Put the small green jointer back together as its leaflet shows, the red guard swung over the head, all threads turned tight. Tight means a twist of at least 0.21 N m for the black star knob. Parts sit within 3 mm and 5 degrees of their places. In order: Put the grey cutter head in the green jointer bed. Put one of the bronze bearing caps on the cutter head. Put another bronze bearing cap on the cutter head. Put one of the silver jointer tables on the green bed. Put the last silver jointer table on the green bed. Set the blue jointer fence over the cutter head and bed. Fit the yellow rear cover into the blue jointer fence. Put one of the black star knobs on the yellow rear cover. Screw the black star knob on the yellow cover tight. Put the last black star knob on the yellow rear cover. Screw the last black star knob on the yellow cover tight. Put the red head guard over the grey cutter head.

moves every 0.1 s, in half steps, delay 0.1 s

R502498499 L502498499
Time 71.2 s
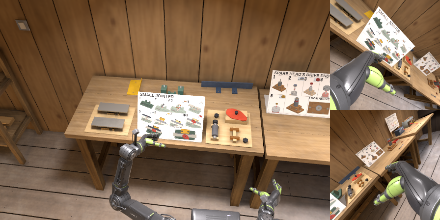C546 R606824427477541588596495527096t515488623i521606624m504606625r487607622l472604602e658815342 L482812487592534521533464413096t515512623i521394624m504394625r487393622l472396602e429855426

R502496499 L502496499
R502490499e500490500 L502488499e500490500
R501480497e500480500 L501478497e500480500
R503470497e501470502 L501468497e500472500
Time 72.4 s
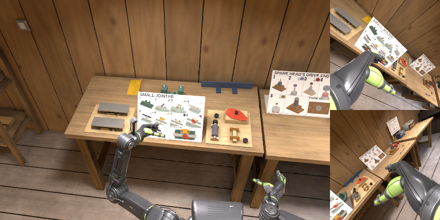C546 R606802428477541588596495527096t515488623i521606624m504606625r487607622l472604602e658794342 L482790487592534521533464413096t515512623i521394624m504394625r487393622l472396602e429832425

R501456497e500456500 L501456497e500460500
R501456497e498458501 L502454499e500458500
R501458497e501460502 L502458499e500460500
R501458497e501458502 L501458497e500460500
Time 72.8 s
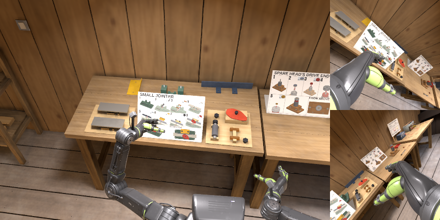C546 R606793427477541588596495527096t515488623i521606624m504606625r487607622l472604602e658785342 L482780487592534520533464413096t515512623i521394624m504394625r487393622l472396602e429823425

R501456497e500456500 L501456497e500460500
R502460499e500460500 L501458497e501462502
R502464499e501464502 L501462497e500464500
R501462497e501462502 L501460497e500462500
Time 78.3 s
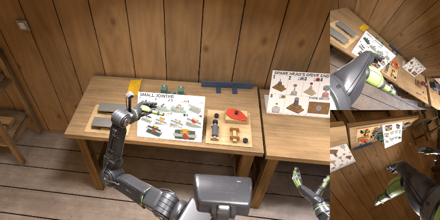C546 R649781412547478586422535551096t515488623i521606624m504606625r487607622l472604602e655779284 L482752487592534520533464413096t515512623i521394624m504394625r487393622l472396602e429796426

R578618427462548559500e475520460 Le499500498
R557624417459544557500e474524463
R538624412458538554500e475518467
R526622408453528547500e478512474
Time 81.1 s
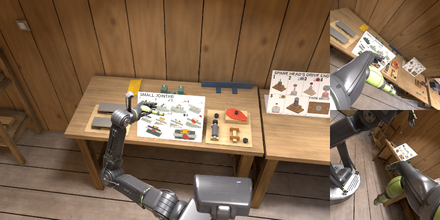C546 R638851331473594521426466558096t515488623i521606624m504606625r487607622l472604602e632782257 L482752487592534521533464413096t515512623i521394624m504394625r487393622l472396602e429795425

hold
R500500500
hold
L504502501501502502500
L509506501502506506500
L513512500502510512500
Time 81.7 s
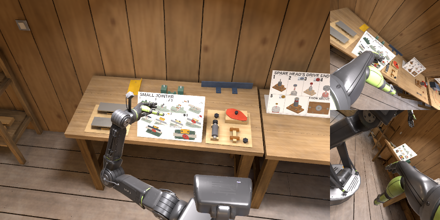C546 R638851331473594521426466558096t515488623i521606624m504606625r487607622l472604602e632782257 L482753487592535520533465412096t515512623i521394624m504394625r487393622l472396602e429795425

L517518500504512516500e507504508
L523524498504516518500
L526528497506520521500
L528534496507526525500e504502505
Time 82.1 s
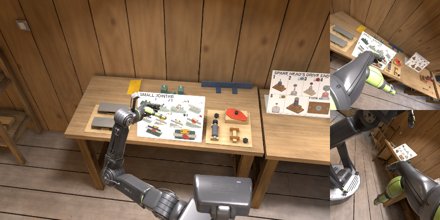C546 R638851331473594521426466558096t515488623i521606624m504606625r487607622l472604602e632782257 L486757486589544512528470409096t515512623i521394624m504394625r487393622l472396602e430796426

L532538495510530526500e510506511
L536542493511532530500e510504511
L537546491512536532500e510502511
L538550486512542534500e511500513
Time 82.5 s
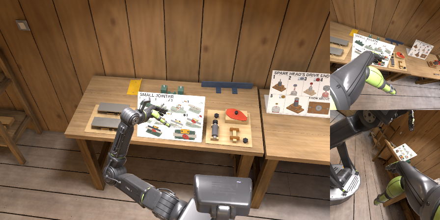C546 R638851331473594521426466558096t515488623i521606624m504606625r487607622l472604602e632782257 L492766484579562497511481402096t515512623i521394624m504394625r487393622l472396602e432796428

L537554484513548536500e511500513
L536556483515552535500e511500513
L536558481515554535500e511500513
L534560477517560536500e514500514
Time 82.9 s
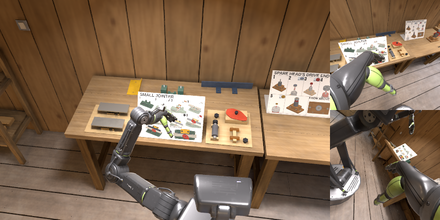C546 R638851331473594521426466558096t515488623i521606624m504606625r487607622l472604602e632782257 L500779480555581480479490403096t515512623i521394624m504394625r487393622l472396602e434796431

L530558476517564536500e514500514
L528560477517568534500e514498516
L526562473516572532500e511498513
L522560473517574530500e514498514
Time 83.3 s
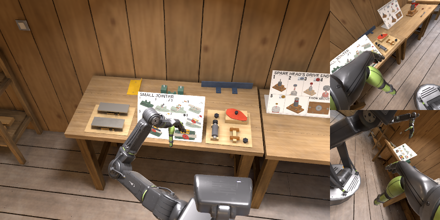C546 R638851331473594521426466558096t515488623i521606624m504606625r487607622l472604602e632782257 L505793475519595473438490422096t515512623i521394624m504394625r487393622l472396602e437796434

L518556474516578526500e516498515
L514556474513580525500e516496515
L512556474513582523500e516492515
L510554475509584520500e514492514
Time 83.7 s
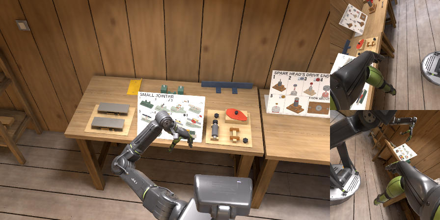C546 R638851331473594521426466558096t515488623i521606624m504606625r487607622l472604602e632782257 L508807469484597484407480469096t515512623i521394624m504394625r487393622l472396602e440795438

L506550476508584516500e513492512
L504548477505584515500e513492512
L503546478502584512500e513490512
L501544478500584511500e513490512
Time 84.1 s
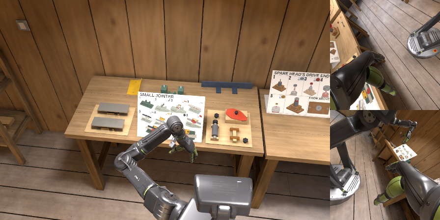C546 R638851331473594521426466558096t515488623i521606624m504606625r487607622l472604602e632782257 L509818465467594507410467529096t515512623i521394624m504394625r487393622l472396602e444794441

L501542478496582508500e513488512
L499540479493578505500e510484511
L496536478491574503500e510488509
L492534479490572502500e512490509
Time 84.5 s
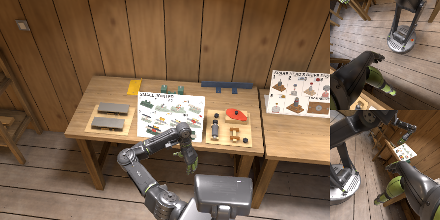C546 R638851331473594521426466558096t515488623i521606624m504606625r487607622l472604602e632782257 L510828461471593524447463576096t515512623i521394624m504394625r487393622l472396602e446791443

L492534479488568502500e510486509
L490530478485564501500e512488509
L488526479483560500500e509488507
L489524481480554499500e506488506
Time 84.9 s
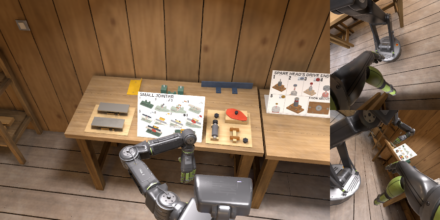C546 R638851331473594521426466558096t515488623i521606624m504606625r487607622l472604602e632782257 L509836456484595527494471596096t515512623i521394624m504394625r487393622l472396602e449788445

L489522481480550499500e506488506
L487520481482544498500e504484505
L487518481482540498500e506492504
L486514484482536498500e503492503
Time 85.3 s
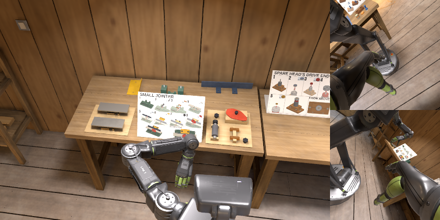C546 R638851331473594521426466558096t515488623i521606624m504606625r487607622l472604602e632782257 L506841451494598518531485594096t515512623i521394624m504394625r487393622l472396602e450785446

L486512486484530497500e501490502
L489510487487524498500e501492502
L490506489489520500500e501494502
L492506490491516499500e505496502
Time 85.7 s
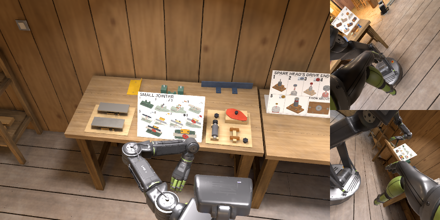C546 R638851331473594521426466558096t515488623i521606624m504606625r487607622l472604602e632782257 L504844448499600506552495585096t515512623i521394624m504394625r487393622l472396602e451784447

L493504492491512499500e505496502
L494502496494508500500
L497500499497504499500
hold
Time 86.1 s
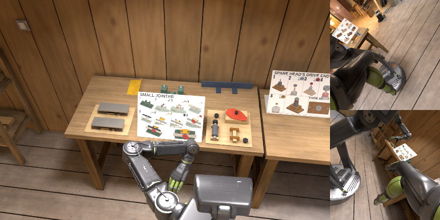C546 R638851331473594521426466558096t515488623i521606624m504606625r487607622l472604602e632782257 L503845446500600500561500579096t515512623i521394624m504394625r487393622l472396602e451783447

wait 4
L497498499
hold
hold
L498500501
B504503502
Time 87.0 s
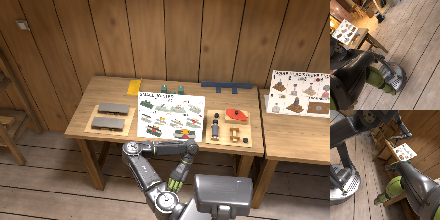C546 R638851331473594521426466558096t515488623i521606624m504606625r487607622l472604602e632782257 L503845446500600500561500579096t515512623i521394624m504394625r487393622l472396602e451783447

B511507505
B519513509
B526519513
B534524516
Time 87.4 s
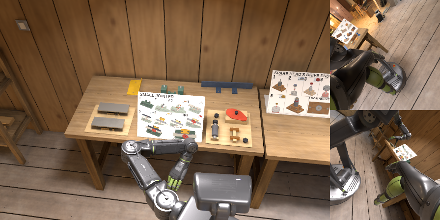C546 R638851337472594521425465556096t515488623i521606624m504606625r487607622l472604602e633782264 L501845449500600500560499580096t515512623i521394624m504394625r487393622l472396602e449783451

B540529519
B545533522
B549535524
B552537525
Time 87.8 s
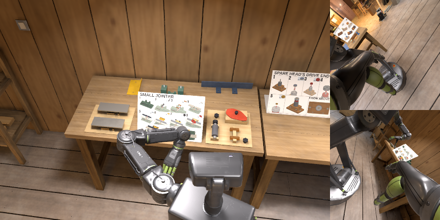C546 R636851365471594519422466552096t515488623i521606624m504606625r487607622l472604602e635782291 L493845470500600500555500584096t515512623i521394624m504394625r487393622l472396602e441783467

B553539525
B553539526
B553539526
B551537525
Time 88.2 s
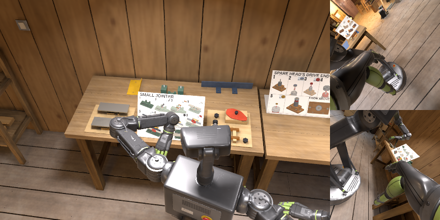C546 R632851402470594516418466546096t515488623i521606624m504606625r487607622l472604602e636782328 L480845495500600500548500588096t515512623i521394624m504394625r487393622l472396602e429783488

B548535523
B544532521
B538527518
B531522515
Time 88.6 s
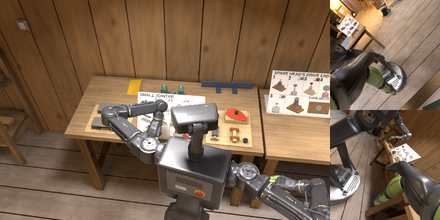C546 R624851436469594514415466540096t515488623i521606624m504606625r487607622l472604602e634782362 L466845518500600500542500591096t515512623i521394624m504394625r487393622l472396602e416783507

B524517512
B517512508
B509506504
hold
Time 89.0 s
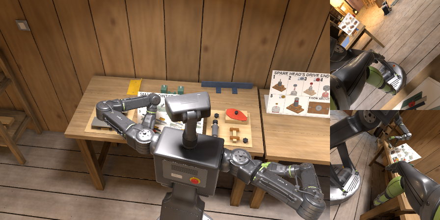C546 R619851453469594513413466536096t515488623i521606624m504606625r487607622l472604602e632782380 L458846529500600500538500592096t515512623i521394624m504394625r487393622l472396602e408783516

B501501500
B501501501
B502502501
B504502502
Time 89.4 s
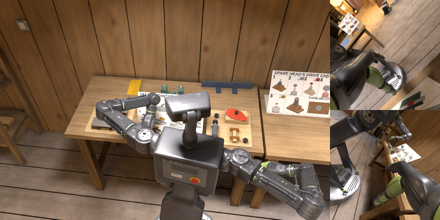C546 R619851453468594513413466536096t515488623i521606624m504606625r487607622l472604602e632782381 L458845529500600500538500592096t515512623i521394624m504394625r487393622l472396602e408783517

B505503502
B505503502
B505504502
B506504503
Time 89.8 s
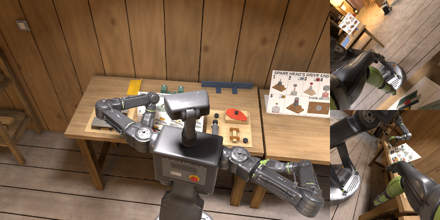C546 R619851457468594513413466536096t515488623i521606624m504606625r487607622l472604602e632782384 L457845531500600500538500593096t515512623i521394624m504394625r487393622l472396602e407783519

B507505504
B507505504
B507505503
B508506503
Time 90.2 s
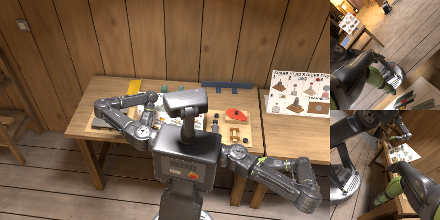C546 R617851461468594512413466535096t515488623i521606624m504606625r487607622l472604602e631782389 L455845534500600500536500593096t515512623i521394624m504394625r487393622l472396602e405783521

B509506504
B509506504
B508506504
B508506504
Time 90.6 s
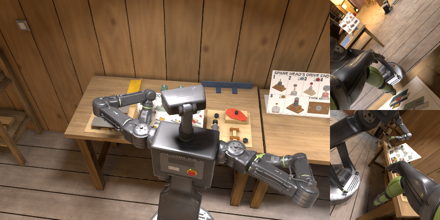C546 R615851466468594512412466534096t515488623i521606624m504606625r487607622l472604602e630782394 L452845537500600500535500593096t515512623i521394624m504394625r487393622l472396602e403783524

B509506504
B509506504
B508506504
B508505504
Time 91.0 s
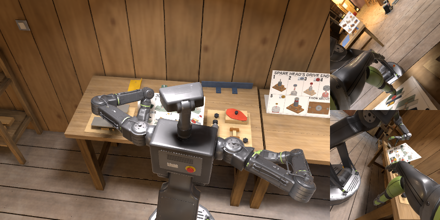C546 R614851472468594512412466533096t515488623i521606624m504606625r487607622l472604602e629782400 L450845541500600500534500594096t515512623i521394624m504394625r487393622l472396602e400783527

B507505504
B507505504
B507505503
B506504503
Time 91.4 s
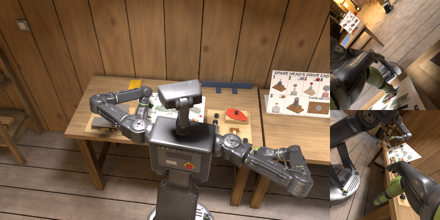C546 R612851477468594511411466531096t515488623i521606624m504606625r487607622l472604602e629782405 L447845544500600500533500594096t515512623i521394624m504394625r487393622l472396602e398783529

B505504502
B505503502
B504503502
B503502502
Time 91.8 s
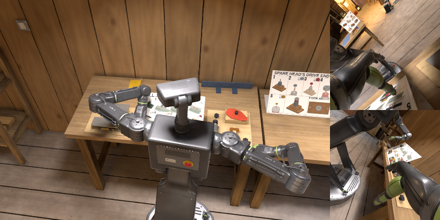C546 R610851481468594511411466531096t515488623i521606624m504606625r487607622l472604602e628782409 L445845546500600500532500595096t515512623i521394624m504394625r487393622l472396602e396783531

B502502501
B502501501
hold
hold
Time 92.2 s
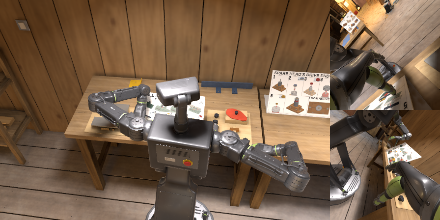C546 R610851482468594511411466530096t515488623i521606624m504606625r487607622l472604602e627782411 L444845547500600500532500595096t515512623i521394624m504394625r487393622l472396602e395783532

hold
hold
B501501500
hold
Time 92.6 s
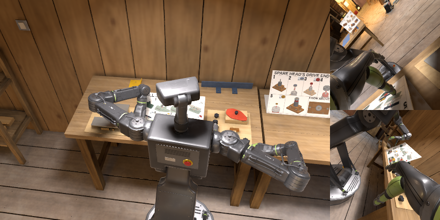C546 R610851483468594511411466530096t515488623i521606624m504606625r487607622l472604602e628782411 L444845547500600500532500595096t515512623i521394624m504394625r487393622l472396602e395783532

B502501501
B502501501
B502502501
B502502501
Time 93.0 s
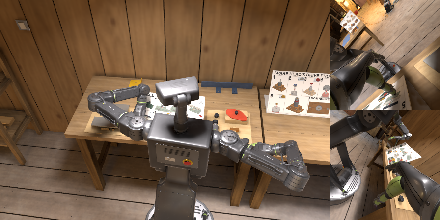C546 R610851484468594511411466530096t515488623i521606624m504606625r487607622l472604602e627782412 L444845548500600500532500595096t515512623i521394624m504394625r487393622l472396602e395783533

B503502502
B503502502
B503502501
B503502501
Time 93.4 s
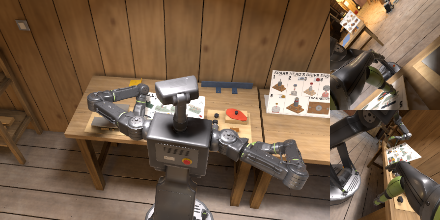C546 R609851485467594511411466530096t515488623i521606624m504606625r487607622l472604602e627782414 L443845549500600500531500595096t515512623i521394624m504394625r487393622l472396602e394783533

B504502502
B504503502
B504503502
B504503502
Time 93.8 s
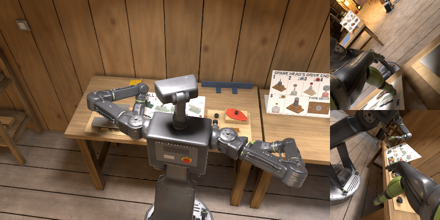C546 R608851488467594510411466529096t515488623i521606624m504606625r487607622l472604602e626782416 L442845551500600500531500595096t515512623i521394624m504394625r487393622l472396602e393783535

B504503502
B504503502
B504503502
B504503502
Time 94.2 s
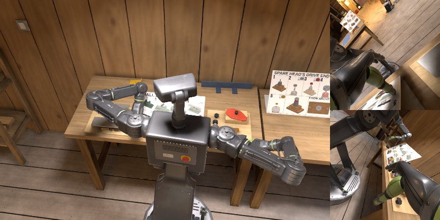C546 R607851490467594510411466529096t515488623i521606624m504606625r487607622l472604602e626782419 L440845552500600500530500595096t515512623i521394624m504394625r487393622l472396602e391783536

Lt501501500 B504503502
B504503502
B505503502
B505503502
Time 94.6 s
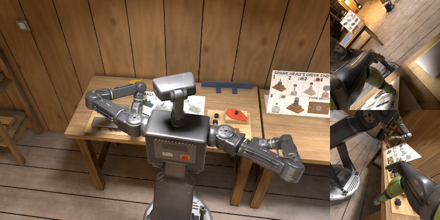C546 R606851493467594510410466528096t515488623i521606624m504606625r487607622l472604602e625782422 L439845554500600500530500595096t515511623i521394624m504394625r487393622l472396602e390783537

Lt501502499 B504503502
B504503502
B504503502
B504503502
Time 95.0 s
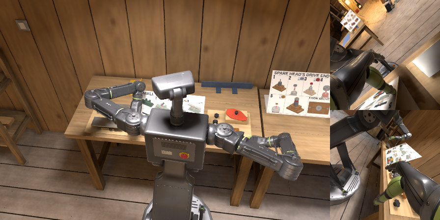C546 R605851496467594510410466528096t515488623i521606624m504606625r487607622l472604602e625782425 L437845556500600500529500596096t516512623i521394624m504394625r487393622l472396602e389783539

B504503502
Lt500501500 B504502502
B504502501
Lt499500500 B504503501
